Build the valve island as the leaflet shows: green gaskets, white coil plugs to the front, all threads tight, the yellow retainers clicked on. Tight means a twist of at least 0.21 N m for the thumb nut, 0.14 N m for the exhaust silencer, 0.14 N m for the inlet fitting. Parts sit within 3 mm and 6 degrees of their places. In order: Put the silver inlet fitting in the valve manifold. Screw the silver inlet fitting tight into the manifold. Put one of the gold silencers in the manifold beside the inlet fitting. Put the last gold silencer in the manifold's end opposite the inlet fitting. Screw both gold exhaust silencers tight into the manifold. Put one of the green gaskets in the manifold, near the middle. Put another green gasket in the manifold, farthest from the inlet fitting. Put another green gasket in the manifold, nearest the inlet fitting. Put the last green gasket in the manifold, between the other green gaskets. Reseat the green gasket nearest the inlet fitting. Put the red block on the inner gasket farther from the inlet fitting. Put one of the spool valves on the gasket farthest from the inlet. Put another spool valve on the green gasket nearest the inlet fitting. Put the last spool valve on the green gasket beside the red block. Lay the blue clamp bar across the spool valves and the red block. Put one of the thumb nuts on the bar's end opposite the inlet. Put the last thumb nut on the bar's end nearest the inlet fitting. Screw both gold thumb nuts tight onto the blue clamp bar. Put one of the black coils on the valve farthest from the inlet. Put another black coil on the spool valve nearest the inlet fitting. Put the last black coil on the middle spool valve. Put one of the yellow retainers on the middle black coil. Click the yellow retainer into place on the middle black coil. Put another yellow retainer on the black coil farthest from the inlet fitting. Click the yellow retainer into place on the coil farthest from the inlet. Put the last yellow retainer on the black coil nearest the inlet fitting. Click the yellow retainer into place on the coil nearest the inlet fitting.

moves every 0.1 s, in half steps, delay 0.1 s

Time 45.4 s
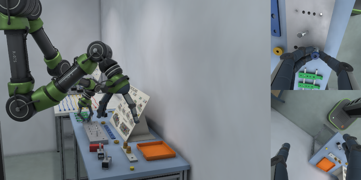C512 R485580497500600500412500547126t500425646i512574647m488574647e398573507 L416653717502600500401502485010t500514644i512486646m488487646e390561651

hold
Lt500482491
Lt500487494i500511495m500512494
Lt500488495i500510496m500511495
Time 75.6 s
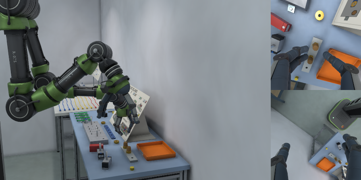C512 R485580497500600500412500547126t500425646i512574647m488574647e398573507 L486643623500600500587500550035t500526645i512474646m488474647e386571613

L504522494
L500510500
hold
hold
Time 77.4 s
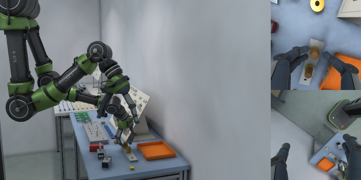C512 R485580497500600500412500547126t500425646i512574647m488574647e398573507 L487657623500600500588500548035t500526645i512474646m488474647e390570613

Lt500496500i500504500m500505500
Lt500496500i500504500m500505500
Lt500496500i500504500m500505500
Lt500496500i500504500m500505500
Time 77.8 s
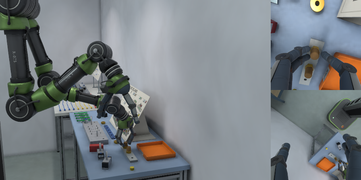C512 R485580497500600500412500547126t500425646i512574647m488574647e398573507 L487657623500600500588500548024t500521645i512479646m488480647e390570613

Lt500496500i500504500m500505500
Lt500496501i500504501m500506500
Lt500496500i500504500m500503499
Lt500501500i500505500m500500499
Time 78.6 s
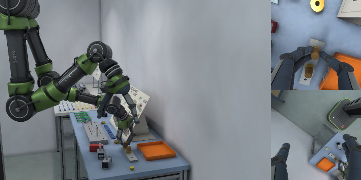C512 R485580497500600500412500547126t500425646i512574647m488574647e398573507 L487657623500600500588500548014t500516646i512485647m488485647e390570613

L498496501i500507498m500509497
L500488500t500491497
L498474501
L497456499
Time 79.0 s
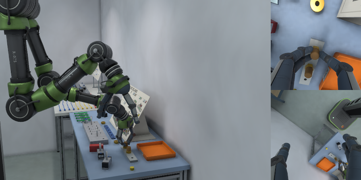C512 R485580497500600500412500547126t500425646i512574647m488574647e398573507 L487656623500600500588500548013t500515645i512485647m488485647e390570613

L497442499
L500436500
L498442501
L498456501t500490496i500508497m500510496
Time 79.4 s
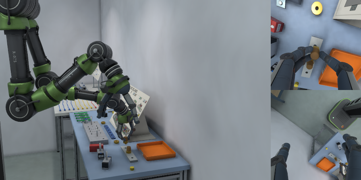C512 R485580497500600500412500547126t500425646i512574647m488574647e398573507 L487646623501600500588499548013t500515645i512485647m488485647e387570613

L498472501t500489496i500509497m500511496
Lt500487495i500510496m500512496
hold
hold
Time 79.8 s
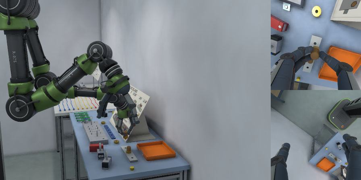C512 R485580497500600500412500547126t500425646i512574647m488574647e398573507 L487642623500600500588500548013t500515645i512485646m488485647e386571613

hold
B500506500
B500516500
B500528500
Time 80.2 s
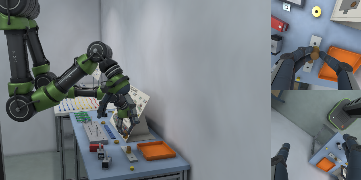C512 R485581498500600500412500547126t500425646i512574647m488574647e397573510 L487642624500600501588500548013t500515645i512486646m488485647e385571616

B499539500
B499549501
B499557501
L496498502 B499562501
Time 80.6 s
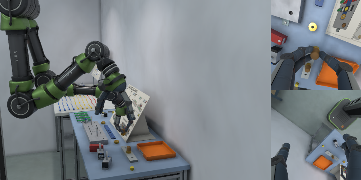C512 R479580515500600500412500547126t500425646i512574647m488574647e391573528 L481642641500600500588500548013t500515645i512486646m488485647e379571634

B499566500
B499567500
B499566501
B499562501
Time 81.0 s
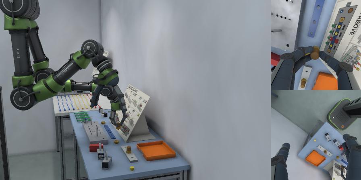C512 R471580541500600500412500547126t500425646i512574647m488574647e383573554 L473642667500600500588500548013t500515645i512486646m488485647e371571660

B500557501
B500550500
B499541501
B499531500
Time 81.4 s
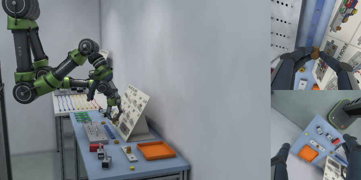C512 R464580564500600500412500547126t500425646i512574647m488574647e376573575 L466642690500600500588500548013t500515645i512486646m488485647e364571680

B500519500
hold
hold
L500496496 B500500500
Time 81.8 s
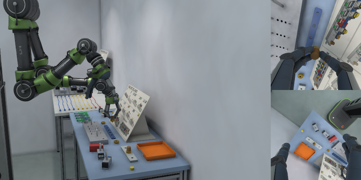C512 R462580570500600500412500547126t500425646i512574647m488574647e375573579 L463642696501600500588500548013t500515645i512486646m488485647e363571685

L494490501500492500500
L485482510500482500500
L476478519499462498500
L467480523499444498500
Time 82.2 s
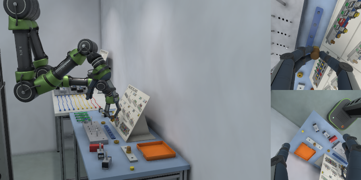C512 R462580569500600500412500547126t500425646i512574647m488574647e375573579 L463640696500600500584500554013t500515645i512486646m488485647e362571685

L456486529499424498500
L448494535500408500500
L444496537501398497500
L442498540501394497500
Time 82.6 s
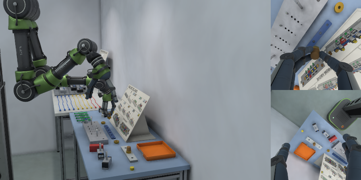C512 R462580570500600500412500547126t500425646i512574647m488574647e375573579 L455638701501600500552500586013t500515645i512486646m488485647e359571685

L440498541500392496500
L439498544499392494500
L438498542498392492500
L438500542497392490500
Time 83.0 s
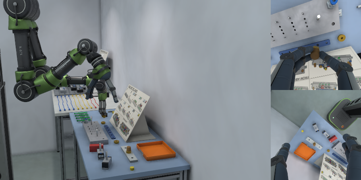C512 R462580569500600500412500547126t500425646i512574647m488574647e375573579 L446638709505600501489500599013t500515645i512486646m488485647e358571686

L439500539496392488500
L439504539496396491500
L446512536494406492500
L453524532494418496500
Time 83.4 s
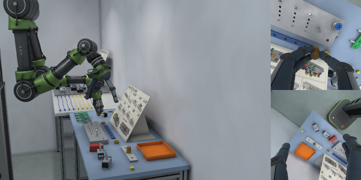C512 R462580569500600500412500547126t500425646i512574647m488574647e375573579 L435638716511599504432505573013t500515645i512486646m488485647e356572687

L465538524494438501500
L478544518495458507500
L489538510492478515500
L497526504492490520500
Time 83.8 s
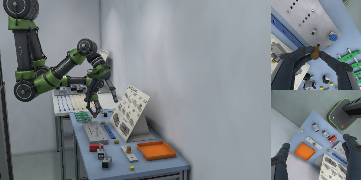C512 R462580570500600500412500547126t500425646i512574647m488574647e375573579 L430645720508600504411506544013t500515645i512486646m488485647e360571689

L500512500492498515500
hold
hold
hold
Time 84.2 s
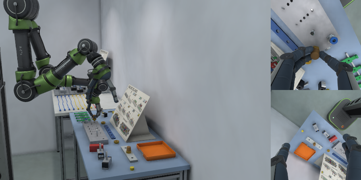C512 R462580570500600500412500547126t500425646i512574647m488574647e375573579 L430648720500600500409500542013t500515645i512486646m488485647e365570691

hold
hold
L498500501
L499502503
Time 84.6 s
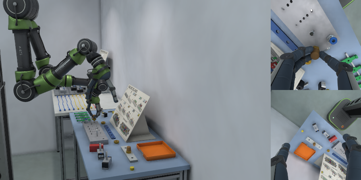C512 R462580569500600500412500547126t500425646i512574647m488574647e375573579 L430648720500600500409500542013t500515645i512486646m488485647e365570691

hold
hold
hold
hold
L498500501503500501500t500488496m500512495
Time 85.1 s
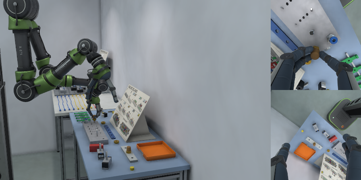C512 R462580570500600500412500547126t500425646i512574647m488574647e375573579 L430648721500600500409500542013t500515645i512486646m488485647e365570691

L496502502
L496504502
L496506502
L498506501
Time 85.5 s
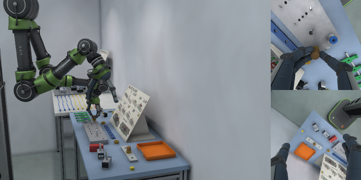C512 R462580570500600500412500547126t500425646i512574647m488574647e375573579 L429649721500600501409499542013t500515646i512486646m488486647e365570691

L498506501
L497506499
L497508499
L497508499
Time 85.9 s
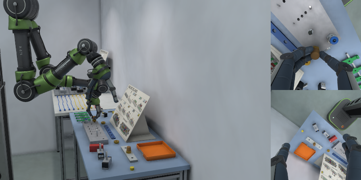C512 R462580570500600500412500547126t500425646i512574647m488574647e375573579 L429650721500600501409499542013t500515646i512486646m488486647e366570691

L498508501
L498506501
L497504499
hold
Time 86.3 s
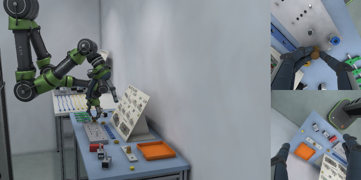C512 R462580569500600500412500547126t500425646i512574647m488574647e375573579 L430651721500600501409499542013t500515646i512486646m488486647e366570691

hold
L498502501498548501500
L498502501498596501500
L498502501500634500500
L500502500502644499500
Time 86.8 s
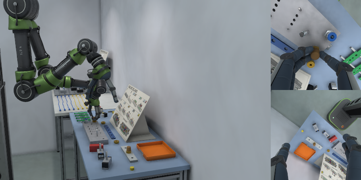C512 R462580569500600500412500547126t500425646i512574647m488574647e375573579 L430652721500600500436500576012t500515646i512486646m488486647e360571689

L500502500503648501500
L500502500503648501500
L502502499500648500500
L502502499500644500500
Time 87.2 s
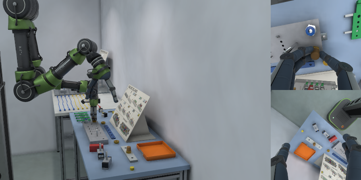C512 R462580570500600500412500547126t500425646i512574647m488574647e375573579 L430652721499600500518500598012t500516646i512486646m488486646e346573686

L501502497501630497500
L499502498501616497500
L499502498501598497500
L500500500501566497500
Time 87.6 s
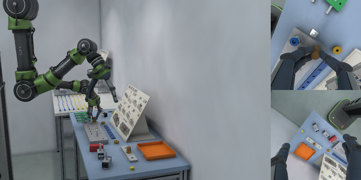C512 R462580570500600500412500547126t500425646i512574647m488574647e375573579 L430652721499600500579501562012t500516646i512486646m488486646e338573683

hold
hold
hold
hold
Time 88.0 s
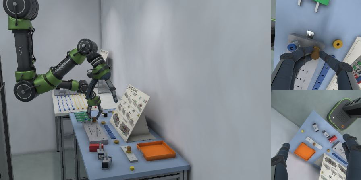C512 R462580570500600500412500547126t500425646i512574647m488574647e375573579 L430652721500600501587500550012t500516646i512486646m488486646e337573683

L498498501
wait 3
R504504509500498500500t500503500i500497500m500497500 L499500498t500490496i500507497m500509497
R515514521500496500500t500512500i500489500m500489500 Lt500496499i500503499m500503499
R533530544500490500500i500488500m500488500 L499490498t500501500i500499500m500499500
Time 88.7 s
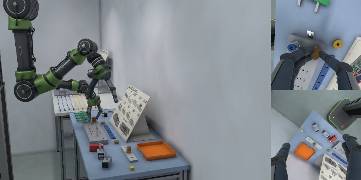C512 R463581571500600500411500546123t500429646i512569647m488569647e376573579 L430652721500600501587499550013t500516646i512485646m488486647e337573683

R550544564500486500500t500511499i500489499m500489499 L500478500t500502500i500498500m500498500
R568562587500480500500t500511499i500490499m500490499 L498452501500498500500t500503500i500497500m500497500
R579574601502476499500t500511500i500489500m500489500 L494428505500492500500t500504500i500496500m500496500
R583588608502474499500t500512500i500488500m500488500 L478406518500476500500t500507500i500493500m500493500
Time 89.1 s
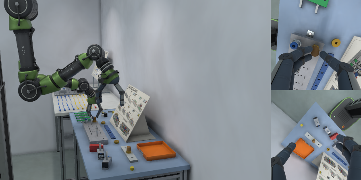C512 R474591584499600500407499536094t500444645i512555646m488555646e381573580 L430645721500600501586499551020t500519646i512483646m488483647e336572682

R583594608501474497500t500513500i500487500m500487500 L460392536500458500500
R573600598501478497500t500512500i500488500m500488500 L435386557500446500500
R562604583503482496500t500512500i500488500m500488500 L418384574500444500500
R543608559504488498500t500512500i500488500m500488500 L411384578501446502500
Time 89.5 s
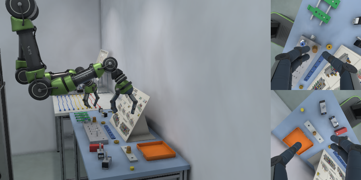C512 R488608601499600499403499523065t500458645i512541647m488541647e390571583 L422626730501600501569499573031t500525646i512477646m488477647e331572679

R527610536504492498500t500512500i500488500m500488500 L419382571501450502500
R512610516t500511500i500488500m500488500 L439382553499462503500
R504610504501498497500t500508498i500494499m500494499 L461384533499474503500
R500604500t500502500i500498500m500498500 L479384517
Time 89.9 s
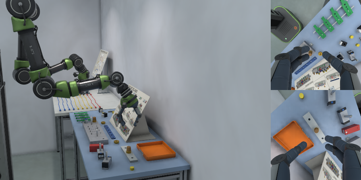C512 R492628606499600500402499520039t500472645i512528646m488528646e393571585 L410605741501600500549499587031t500525646i512477646m488477647e332572678

R497596499t500506499i500495499m500495499 L492384506
R497580499t500515496i500488497m500488497 L496392502
R497566499t500502500i500498500m500498500 L499404498
R497546499t500496501i500502501m500502501 L499428498
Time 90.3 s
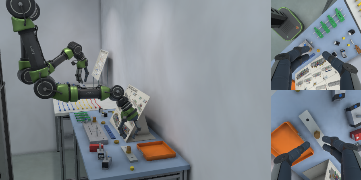C512 R492643606500600500402500519022t500482643i512520645m488520645e394571585 L409587741500600501547499588031t500525646i512477646m488477647e339573682

R497528499 L497450499
R497512499 L497474499500500500500
Rt500498501
hold
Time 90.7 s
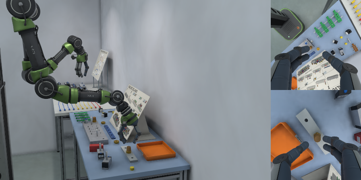C512 R492647606500600500402500520034t500474645i512525646m488525646e394571585 L409580741500600501547500588031t500525646i512477646m488477647e342573685

hold
hold
R498510501
R499520503
R497536504
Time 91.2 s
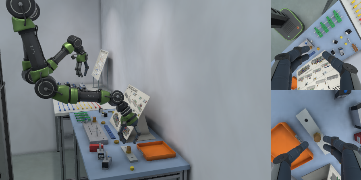C512 R492648606500600500402500519035t500473646i512525646m488525646e395571585 L409580741500600501547500588031t500525646i512477646m488477647e342573685

R497542504
R496542502
R497534499
R499520498
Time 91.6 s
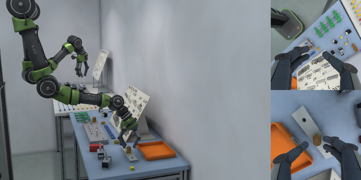C512 R492655607500600500402500520035t500473646i512525646m488525646e397570586 L409580741500600501547500588031t500525646i512477646m488477647e342573685

hold
hold
hold
Rt500505500i500496500m500496500
hold
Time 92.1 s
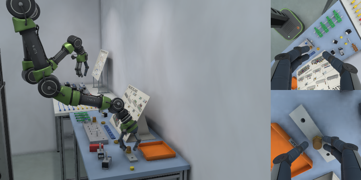C512 R492657607500600500402500520035t500473646i512525646m488525646e397570586 L409580741500600501547500588031t500525646i512477646m488477647e342573685

Rt500506500i500495500m500495500
Rt500506500i500496500m500496500
Rt500505500i500496500m500496500
Rt500506500i500496500m500496500
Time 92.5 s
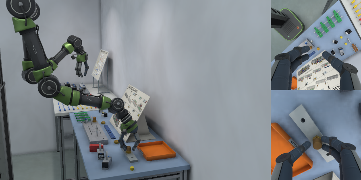C512 R492657607500600500402500520023t500480646i512520646m488520646e397570586 L409580741500600501547500588031t500525646i512477646m488477647e342573685

Rt500506500i500496500m500496500
Rt500506500i500495500m500496500
Rt500501500i500500501m500498500
Rt500505498i500497499m500497499
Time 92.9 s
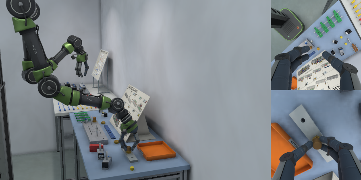C512 R492657607500600500402500520015t500485646i512517647m488517647e397570586 L409580741500600501547500588031t500525646i512477646m488477647e342573685

Rt500510495i500493497m500493497
Rt500514493i500490495m500490496
R497498499t500513494i500490496
R497490499t500512495i500489496m500490496
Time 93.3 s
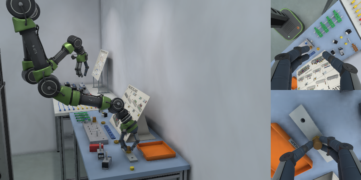C512 R492657607500600500402500520013t500487645i512517646m488516646e397570586 L409580741500600501547500588031t500525646i512477646m488477647e342573685

R497478499
R498458501500498500500
R494444505500496500500
R481438516500490500500
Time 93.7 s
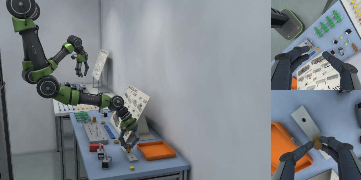C512 R492651607500600500402500519013t500487645i512517646m488516646e395570586 L409580741500600501547500588031t500525646i512477646m488477647e342573685

R466442530500482500500
R445458552500470500500
R426474571500460500500
R408488588500456500500
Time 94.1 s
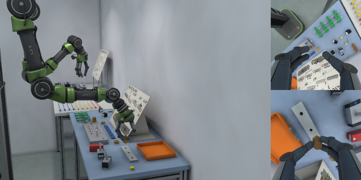C512 R484643615500600500400500503013t500487645i512517646m488516646e387572584 L409580741500600501547500588031t500525646i512477646m488477647e342573685

R397494598500456500500
R393498603500452500500
R394500602501448502500
R404504590501444502500
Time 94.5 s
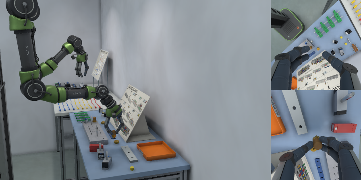C512 R466643633501600499403500475013t500487645i512517646m488516646e378573581 L409580741500600501547500588031t500525646i512477646m488477647e342573685

R419506576501446502500
R440516554503456501500
R461524538503468501500
R479526520
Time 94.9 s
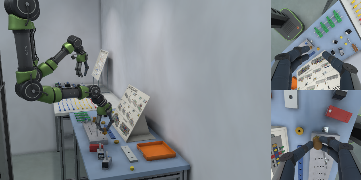C512 R455645644501600500414500449013t500487645i512517646m488516646e376573580 L409580741500600501547500588031t500525646i512477646m488477647e342573685

R490522507501492502500
hold
R499506498
hold
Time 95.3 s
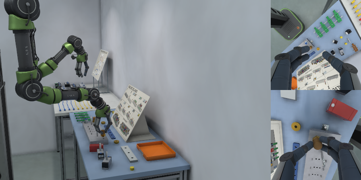C512 R454648646500600500416500446013t500487645i512517646m488516646e376573580 L409580741500600501547500588031t500525646i512477646m488477647e342573685

hold
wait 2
Rt500511496m500489496
R499498498
hold
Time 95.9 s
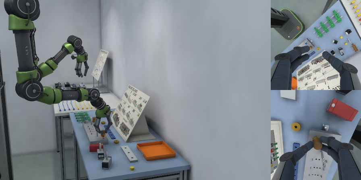C512 R454648645500600500416500446013t500487645i512517646m488516646e376573580 L409580741500600501547500588031t500525646i512477646m488477647e342573685

hold
R500498500
R503500501497502504500
R504502503
R502506504497500504500
